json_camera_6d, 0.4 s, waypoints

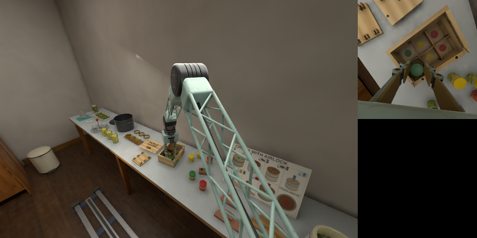R -70 314 1039, 0 89 45, 94 -15 30, 49. Base. Head 0 27. Camera 830, 0 -89 -45
{"arm": {"position": [-0.070, 0.314, 1.039], "rotation": [-0.339, -0.424, 0.840, 0.941, -0.152, 0.303], "gripper": 0.049}, "base": [0.000, 0.000, 0.000], "head": [0.000, 0.466]}

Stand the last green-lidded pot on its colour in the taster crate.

{"arm": {"position": [-0.069, 0.291, 1.026], "rotation": [-0.342, -0.423, 0.839, 0.940, -0.157, 0.304], "gripper": 0.063}, "base": [0.000, 0.000, 0.000], "head": [0.000, 0.465]}
